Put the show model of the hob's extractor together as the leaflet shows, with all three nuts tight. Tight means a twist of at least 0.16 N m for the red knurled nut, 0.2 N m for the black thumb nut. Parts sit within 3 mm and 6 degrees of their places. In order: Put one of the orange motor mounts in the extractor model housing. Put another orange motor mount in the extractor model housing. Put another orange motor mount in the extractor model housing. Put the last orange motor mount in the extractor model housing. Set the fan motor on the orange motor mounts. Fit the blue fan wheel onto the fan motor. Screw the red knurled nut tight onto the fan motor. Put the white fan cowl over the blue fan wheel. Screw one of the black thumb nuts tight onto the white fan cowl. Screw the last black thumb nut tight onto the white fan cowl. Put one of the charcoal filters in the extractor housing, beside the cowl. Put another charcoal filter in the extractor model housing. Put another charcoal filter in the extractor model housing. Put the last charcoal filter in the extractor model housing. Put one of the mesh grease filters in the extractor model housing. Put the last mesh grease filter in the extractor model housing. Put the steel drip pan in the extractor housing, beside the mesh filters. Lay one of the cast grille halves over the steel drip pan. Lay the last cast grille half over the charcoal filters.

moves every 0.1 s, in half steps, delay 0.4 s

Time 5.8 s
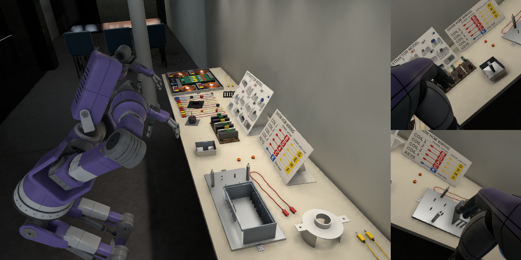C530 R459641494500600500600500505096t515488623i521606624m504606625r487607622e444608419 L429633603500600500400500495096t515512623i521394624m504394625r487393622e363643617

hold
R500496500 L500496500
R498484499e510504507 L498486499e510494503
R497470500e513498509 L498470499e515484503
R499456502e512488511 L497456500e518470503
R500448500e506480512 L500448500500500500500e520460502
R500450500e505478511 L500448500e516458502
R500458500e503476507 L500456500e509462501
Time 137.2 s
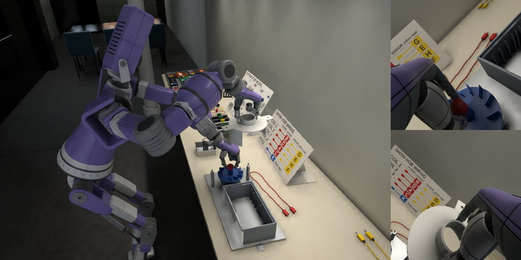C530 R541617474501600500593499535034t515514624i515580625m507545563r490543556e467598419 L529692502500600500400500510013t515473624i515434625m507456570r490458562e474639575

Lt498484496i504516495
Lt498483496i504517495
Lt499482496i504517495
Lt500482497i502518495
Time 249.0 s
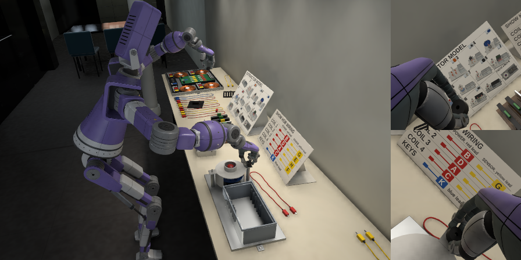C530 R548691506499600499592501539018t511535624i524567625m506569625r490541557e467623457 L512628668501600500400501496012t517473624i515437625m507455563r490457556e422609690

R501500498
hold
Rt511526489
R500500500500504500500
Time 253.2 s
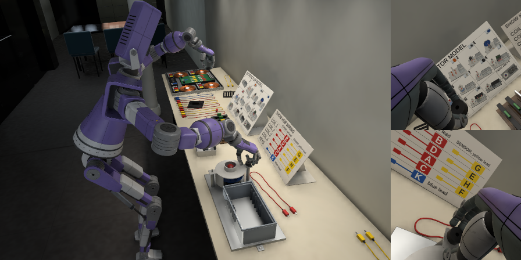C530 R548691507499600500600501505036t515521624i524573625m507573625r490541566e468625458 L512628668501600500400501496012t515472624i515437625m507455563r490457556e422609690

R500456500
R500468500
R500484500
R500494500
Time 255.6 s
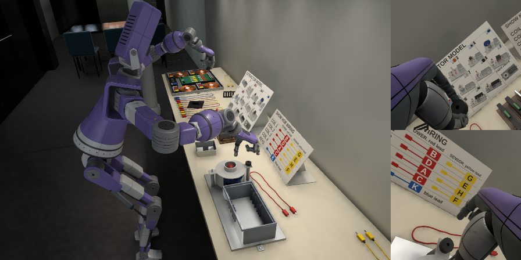C530 R548680510499600500600501503054t515500625i515594626m506544574r490541566e468622457 L512628668501600500400501496012t516472624i515437625m507455563r490457556e423609690

R479504605499496502500t500501500i500498500
R480504608500496500500t501510498i501489498m500500498r500500498
R478504610500496500500t500501500i500496500m500499500r500499500e549512569 Lt501484495
R478504610500494500500i500498500m500500501r500500501e547508575
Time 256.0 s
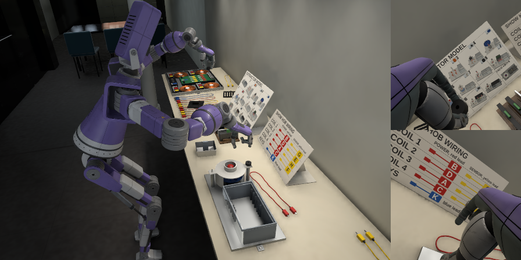C530 R544681529500600500600500506033t515515625i515581626m506544574r490541566e475624464 L512628668501600500400501496012t516472624i515437625m507455563r490457556e422609690

R479502605t500509499i500490499m500500499r500500499
R479504605500496500500t499500500i499500500m500501500r500500501
R479504605500496500500t500498500
R478504610500496500500m500500501r500500501e530510592
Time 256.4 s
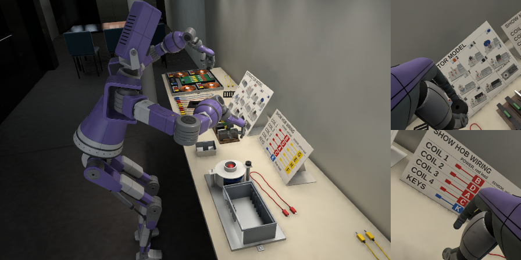C530 R540681551500600500600500509023t515521624i516573625m506543574r490540565e485628477 L512628668501600500400501496012t516472624i515436625m507455563r490457556e423609690

R478504610500496500500i500502500e525506596
R481502607501496498500e518504596
R481502607501496498500e510506596
R478504607500496500500e505506599
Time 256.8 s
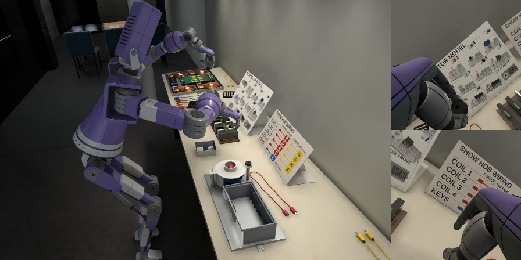C530 R536682573499600499599501512023t515521624i515573625m506544574r490540566e493631493 L512628668501600500400501496012t516472624i515436625m507455563r490457556e423609690

R479504605500496500500e499504598
R480506601501496498500e493504596
R481516592501496498500e486508588
R485526570500496500500
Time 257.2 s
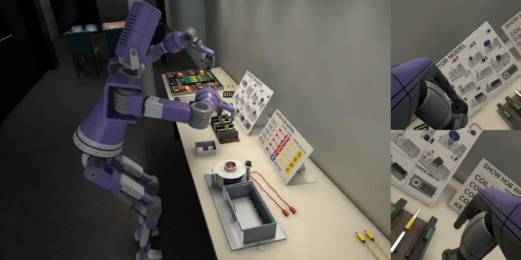C530 R532683595500600499599500514024t515520624i515574625m506544574r490540566e497632514 L512628668501600500400501496012t516472624i515436625m507455563r490457556e423609690

R492532539
R498530513501498498500
hold
hold
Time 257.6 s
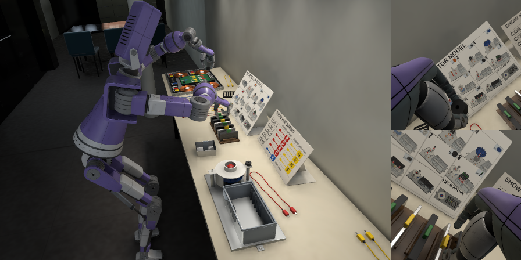C530 R528685615500600499599501517024t515520624i515574625m506544574r490540566e496633533 L512628668501600500400501496012t516472624i515436625m507455563r490457556e423609690

hold
hold
R510510507
R520520514
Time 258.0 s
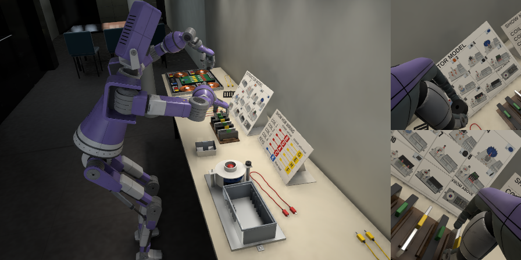C530 R527690618500600499598500518024t515520624i515574625m506544574r490540566e494636538 L512628668501600500400501496012t516472624i515436625m507455563r490457556e423609690

R522528518
R520530517502498501500
R512532511
R507532505
R502532501
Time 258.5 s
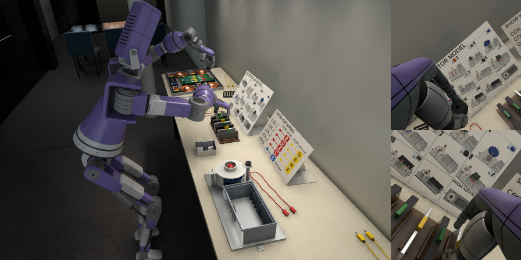C530 R529692619500600499598500518024t515520624i515574625m506544574r490540566e493637540 L512628668501600500400501496012t516472624i515436625m507455563r490457556e422609690

R500526500
hold
R500506500
hold
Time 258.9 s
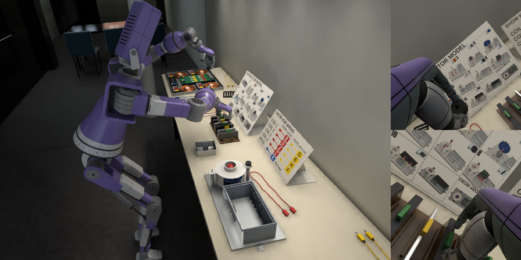C530 R532698622499600500598501519024t515520624i515574625m506544574r490540566e491639543 L512628668501600500400501496012t516472624i515436625m507455563r490457556e422609690

hold
Rt500503500i500498500
Rt500505500i500496500
Rt500505500i500496500
Rt500504500i500495500
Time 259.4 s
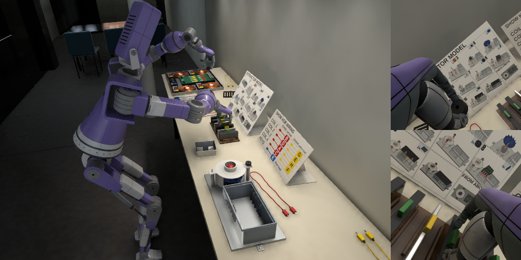C530 R532701622500600500598500519024t515520624i515573625m506544574r490540566e491641544 L512628668501600500400501496012t516472624i515436625m507455563r490457556e422609690

Rt500504500i500495500
Rt500499500i500495500
Ri500494500
Ri501494500
Ri501494500
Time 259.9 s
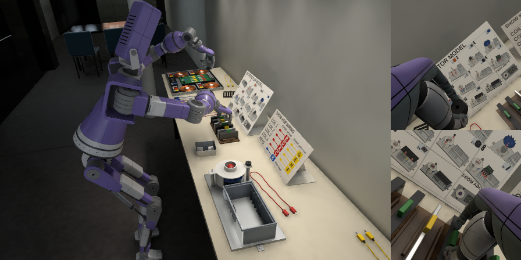C530 R532701622500600500598500519018t515524624i515570625m506544574r490540566e491641544 L512628668501600500400501496012t516472624i515436625m507455563r490457556e422609690

Ri501494500
Ri501493500
Rt500501500i500497500
Rt500507499i500495498
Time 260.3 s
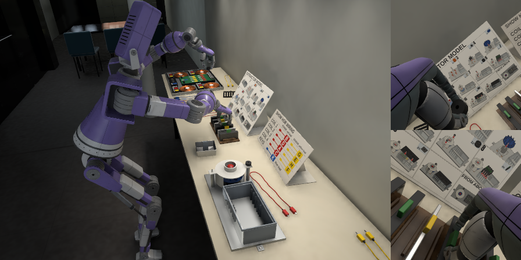C530 R532701622500600500598500519016t515523624i515565626m506544574r490540566e491641544 L512628668501600500400501496012t516472624i515436625m507455563r490457556e422609690

Rt501512498i501492497m500500497r500500497
R498500499t501514497i502489496 Lt500484496
R498482499m500500497r500500497e507484497
R501460496m500500497r500500497
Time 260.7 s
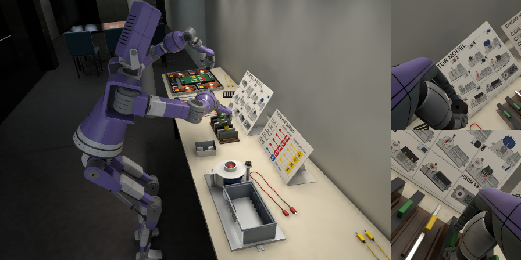C530 R532701622500600500598500519015t515522625i516560626m506544574r490540566e491641544 L512628668501600500400501496012t516472624i515436625m507455563r490457556e422609690

R504432481m500500497
R503420461500498500500m500500497r500500497
R506410443500496500500
R507414434m500500497r500501497e527456428
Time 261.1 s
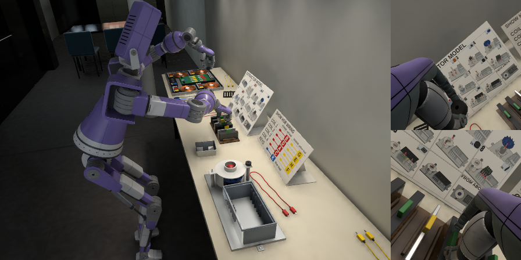C530 R532699622500600500598500519013t515524624i516560626m506544571r490540563e491640543 L512628668501600500400501496012t514472624i515437625m507455563r490457556e422609690

R510418421500496500500e522454417
R508432413499496502500m500500497r500501498e513464409 Lt503484495
R509444401499496502500e505474403
R508456395499496502500m500501498r500501499e499478398
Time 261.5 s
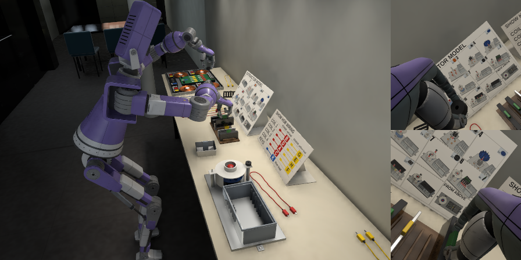C530 R533681611500600500598500520013t515524624i516560626m507544567r490541559e497631530 L512628668501600500400501496012t514472624i515437625m507455563r490457556e422609690

R510458392500496500500e491478395
R511462395499496502500e483478400
R512462390499496502500e476476399
R512464390499496502500
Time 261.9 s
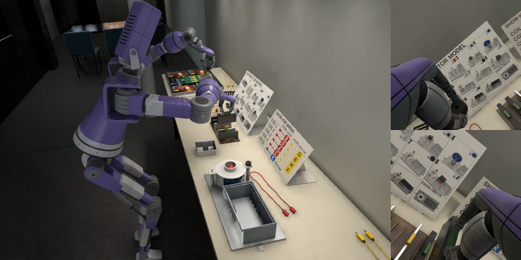C530 R534670595500600500597500523013t515524624i516560626m507544564r490542557e499627516 L512628668501600500400501496012t515472624i515436625m507455563r490457556e422609690

R510466389500496500500
R509466394500496500500
R509468394499496502500
R511468395499496502500
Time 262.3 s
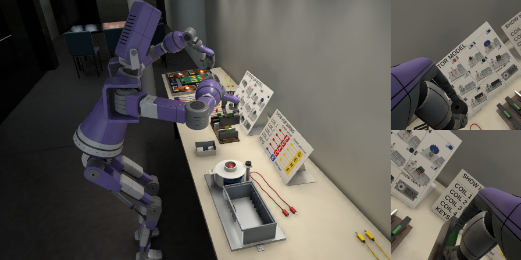C530 R536662573500600500597500526013t515524624i516560626m507545563r490542556e495622495 L512628668501600500400501496012t515472624i515436625m507455563r490457556e422609690

R512470390500496500500e443480425
R510470392500496500500e441480431
R509470391e441482438
R510472392499496502500e444488448
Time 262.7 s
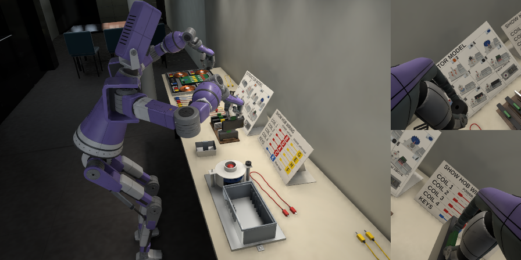C530 R538656551500600500596500529013t515524624i516560626m507545563r490542556e486619477 L512628668501600500400501496012t515472624i515436625m507455563r490457556e422609690

R510480397e445490453
R508492410500496500500
R507512439
R504524473500498500500
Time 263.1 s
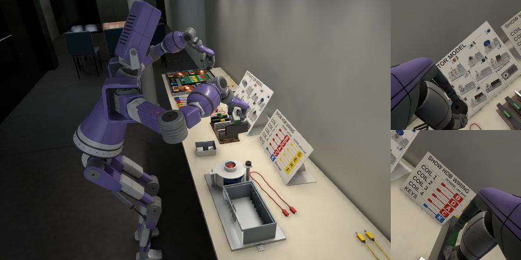C530 R540650528500600500595500531013t515524624i516560626m507545563r490542556e475616462 L512628668501600500400501496012t515472624i515436625m507455563r490457556e422609690

R502522494
hold
hold
hold
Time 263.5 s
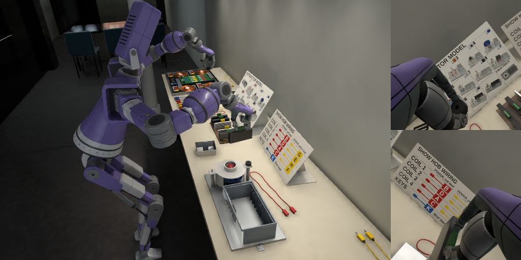C530 R542649513500600500594500533013t515524624i516560626m507545563r490542556e465614455 L512628668501600500400501496012t515472624i515436625m507455563r490457556e422609690

B500498500
B500494500
B500488500
R500502497 B501481501
B501474501
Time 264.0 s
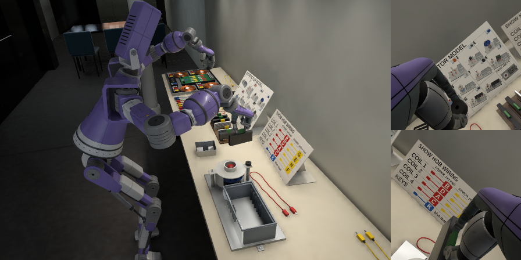C530 R542651512500600500594500534013t515524624i516560626m507545563r490542556e464615454 L512628668501600500400501496012t515472624i515436625m507455563r490457556e422609690

B501470501
B501466501
B501464501
Rt502512497m500500499r500501499 B501463501
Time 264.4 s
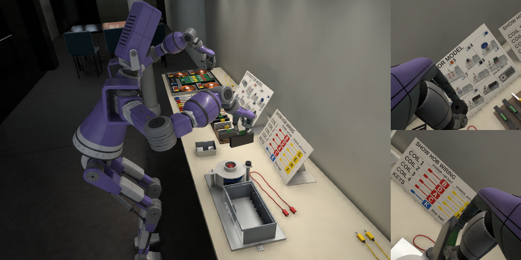C530 R543651507500600500594500534013t515524624i516560626m507545563r490542556e465615450 L513628663501600500400501496012t515472624i515436625m507455563r490457556e423609686

B501464501
B501466501
B501469501
B500473500
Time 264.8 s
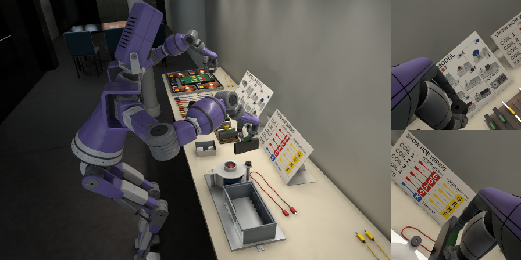C530 R547651492500600500594500534013t515525624i516560626m507545563r490543556e469615433 L517628647501600500400501496012t515472624i515436625m507455563r490457556e427609669

B500479500
B500485500
B501492501
hold
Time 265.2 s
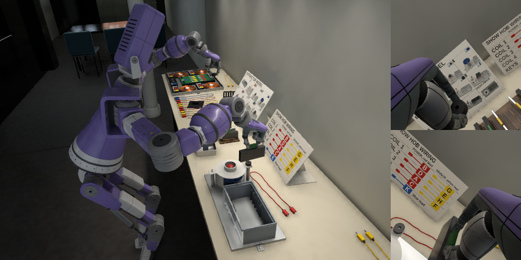C530 R550651481500600500594500534013t516525624i516561626m507545562r490543556e472615423 L519628636501600500400501495012t515472624i515436625m507455563r490457556e429609659

hold
Lt503484495
hold
hold
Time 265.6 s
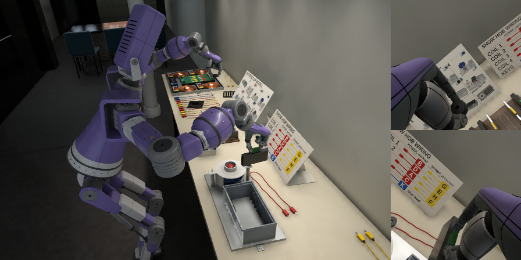C530 R551651475500600500594500534013t516525624i516561626m507545562r490543555e473615417 L520628630501600500400501495012t515472624i515436625m507455563r490457556e430609652

hold
hold
R500484500 L498508482500502500500
R501464498 L496516458500504500500
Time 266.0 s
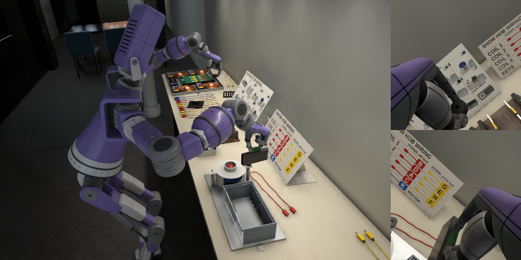C530 R551651476500600500594500534013t516525624i516561626m507545562r490543555e474615417 L520628631501600500400501495012t516472624i515436625m507455563r490457556e430609653

R502438497 L494526429500508500500
R503422495 L492534411500512500500
R503416495 L491540398500514500500
R503424495 L490540397500512500500
R502440497 L490542393499512502500e538506488
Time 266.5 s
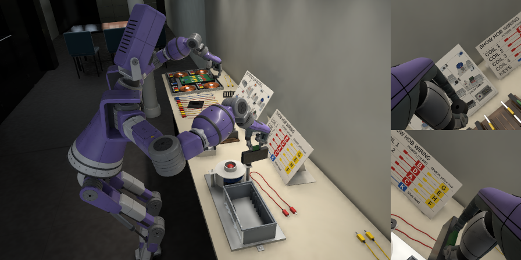C530 R551648476500600500594500534013t516525624i516561626m507545562r490543555e474615417 L520629627501600500400501496012t516472624i515436625m507455563r490457556e431609652

R501464498 L490540393499512502500e542502486
R503484500 L490540393500514500500e551508480
R501494498 L490540393500514500500e555514478
R500500500 L489542394499512502500
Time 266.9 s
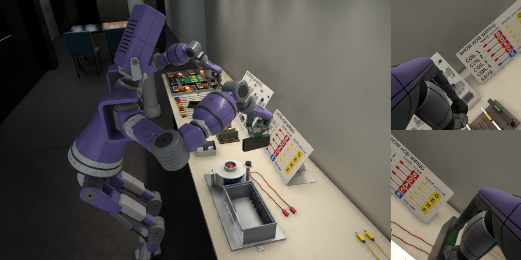C530 R552632475500600500594500534013t516525624i516561626m507545562r490543555e477611419 L518637608501600500400501505012t516472624i515436625m507455563r490457556e435612651

L490540393497512500500
L491542395498512499500
L490540393500514500500
L489540394500512500500
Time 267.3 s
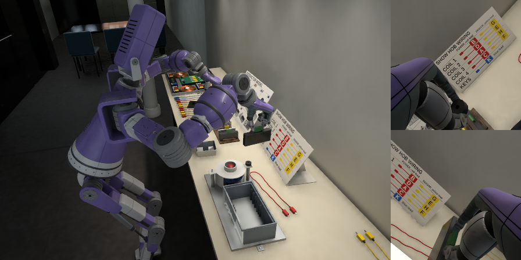C530 R552628474500600500594500534013t516525624i516561626m507545562r490543555e478610420 L516645586500600500401500514012t516472624i515436625m507455563r490457556e445613647

L489540394500512500500t501484496e568518438
L490540397500512500500e564518435
L491540395500512500500e562524424
L490542393498512499500e557528420
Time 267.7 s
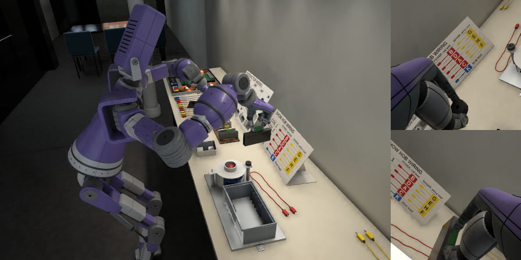C530 R552628475500600500594500534013t516525624i516561626m507545562r490543555e478610420 L514653564500600500403500522012t516472624i515436625m507455563r490457556e459618638

L490542393498512499500e550526415
L490540393500512500500e545526412
L489538394500512500500e539526410
L489542394500512500500e533528408
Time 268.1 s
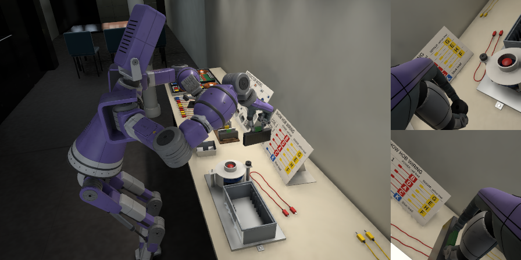C530 R552628475500600500594500534013t516525624i516561626m507545562r490543555e478610420 L512662543500600500405500531012t516472624i515436625m507455563r490457556e473622624

L490542397498512499500e525528410
L491546403498512499500e516528416
L492552418498510499500e507530429
L495548448498508499500
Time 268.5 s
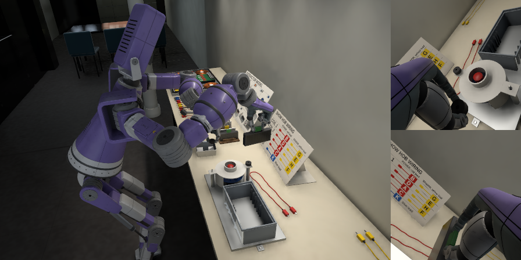C530 R552628475500600500594500534013t516525624i516561626m507545562r490543555e478610420 L510670521500600500408500538012t516472624i515436625m507455563r490457556e482627606

L498540479498506499500
L500524497
Lt500484495
L500502500
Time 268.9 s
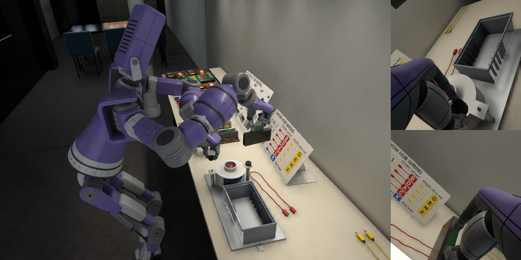C530 R552628474500600500594500534013t516525624i516561626m507545562r490543555e478610420 L508680501500600500411500546012t516472624i515436625m507455563r490457556e486633589

Rt500511498i501488496
hold
L502504501
L503508500502500501500
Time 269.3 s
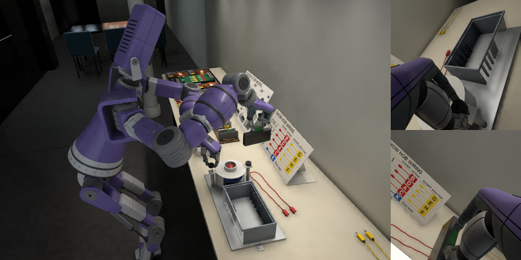C530 R552628475500600500594500534013t516525624i516561626m507545562r490543555e478610420 L507685498500600500412500548012t515472624i515436625m507455563r490457556e485636587

L503512500
L501512498
L500512500
L500512500
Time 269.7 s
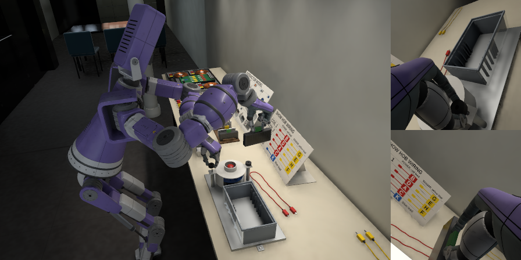C530 R552628474500600500594500534014t515524624i515560626m507545562r490543555e478610420 L507685498500600500412501548012t515472624i515436625m507455563r490457556e485636587

L502512501
L502516501
L502518501t503484495
L500500500
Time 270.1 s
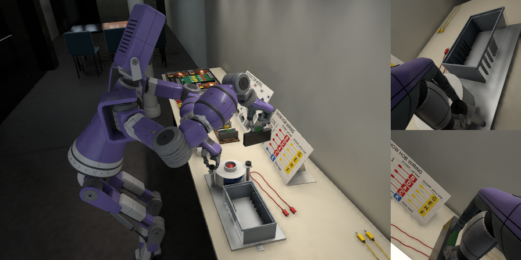C530 R552628474500600500594500534014t515524624i515560626m507545562r490543555e478610420 L508688498500600500412500548012t515472624i515436625m507455563r490457556e485637586

hold
hold
hold
hold
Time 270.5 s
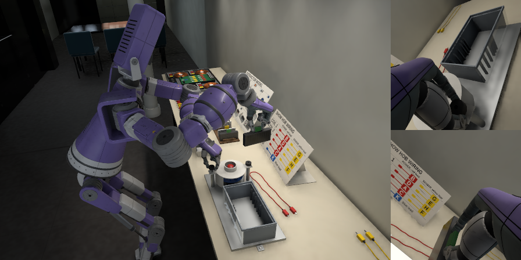C530 R552628475500600500594500534014t515524624i515560626m507545562r490543555e478610420 L508689498500600500412500548012t515473624i515437625m507455563r490457556e485638586

hold
L502500501
L502504501
L503508500
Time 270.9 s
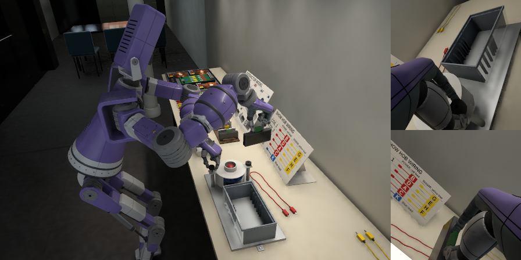C530 R552628474500600500594500534014t515524624i515560626m507545562r490543555e478610420 L508688498500600500412500548012t515472624i515437625m507455563r490457556e485638586

L503512500
L503512500
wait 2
L500500500
hold
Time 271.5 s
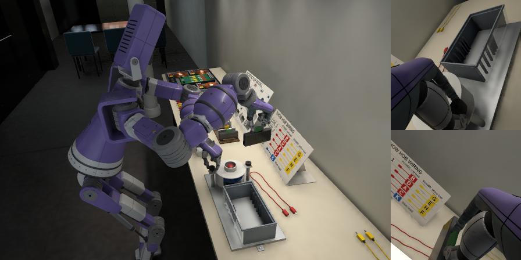C530 R552628474500600500594500534014t515524624i515560626m507545562r490543555e478610420 L508690498500600500412500548012t515472624i515437625m507455563r490457556e485639586

Lt501486497i502513497
L497498500t501495499i501505499
L494498501497500500500t500501500i500499500
L493496503
L490498503t500502500i500499499
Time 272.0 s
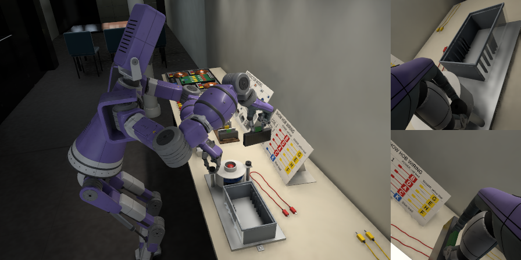C530 R552628474500600500594500534014t515524624i515560626m507545562r490543555e478610420 L508691498500600500412500548012t516473624i515437625m507455563r490457556e484639586

L489498505t500503500i500500499
L489500505t500506500i500497499m500500501r500501501
L488500506t500511500i501492499m500501505r500502505
L488500506t500512501i501489499m500500506r500501505
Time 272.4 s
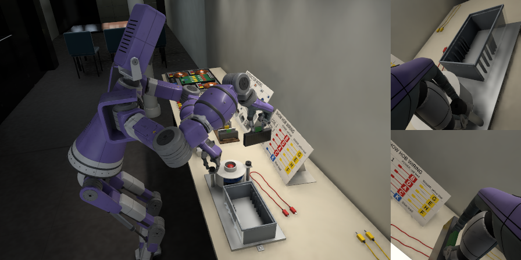C530 R552628474500600500594500534014t515524624i515560626m507545562r490543555e478610420 L508690498500600499412500548015t516473624i515433626m507455563r490457556e484640587

L488498506t500507500i501491499m500500506r500501505
L488500506t500503500m500500506r500501505
L482500497i500501500m500501505r500501504
L478500487r500501503
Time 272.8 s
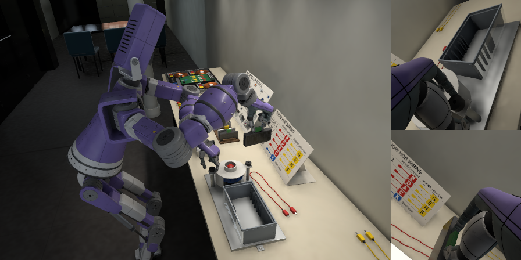C530 R552628474500600500594500534014t515524624i515560626m507545562r490543555e478610420 L505690499500600499412500548028t515482624i515422625m507456566r490458559e484640588

L470500486i500506501
L469500495i500508501e501500491
L471500509i500508501
L479502519i500509500
